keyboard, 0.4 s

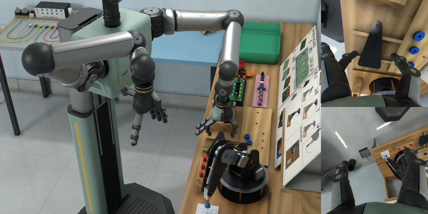R -82 957 1242, 0 100 -1, 54 1 84, 126, tips 0 -75 145, 23 74 147, 0 74 147, -23 74 147. L 212 1293 1627, -2 100 -1, 99 2 -10, 81, tips 0 50 145, 23 -101 130, 0 -48 146, -23 -102 129. Camera 1353, -2 57 82, 100 4 0

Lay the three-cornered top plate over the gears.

L> a7 f10 s20 e6 l1
